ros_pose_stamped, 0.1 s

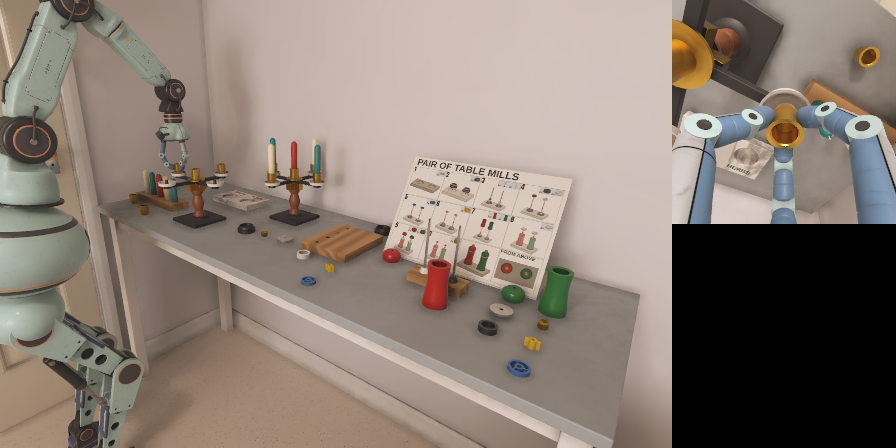R 399 8 177, 0 -2 -100, 0 100 -2, 22, tips 0 -18 145, 16 11 144, -17 9 145. Base. Camera -345 -1303 475, 73 59 -33, 63 -77 3
pose: {position: {x: 0.3993, y: 0.0082, z: 0.1775}, orientation: {x: 0.002, y: -1.000, z: 0.010, w: 0.002}}
gripper: {position: 0.0221}
thumb: {thumb_x: 0.0000, thumb_y: -0.0179, thumb_z: 0.1447}
index: {index_x: 0.0163, index_y: 0.0113, index_z: 0.1441}
middle: {middle_x: -0.0171, middle_y: 0.0092, middle_z: 0.1451}
base: {forward: 0.0000, left: 0.0000, turn_left: 0.000}

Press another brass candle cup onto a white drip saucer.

pose: {position: {x: 0.3979, y: 0.0081, z: 0.1815}, orientation: {x: 0.002, y: -1.000, z: 0.011, w: 0.003}}
gripper: {position: 0.0270}
thumb: {thumb_x: 0.0000, thumb_y: 0.0151, thumb_z: 0.1230}
index: {index_x: -0.0208, index_y: -0.0119, index_z: 0.1113}
middle: {middle_x: 0.0229, middle_y: -0.0132, middle_z: 0.1093}
base: {forward: -0.0001, left: 0.0000, turn_left: 0.000}
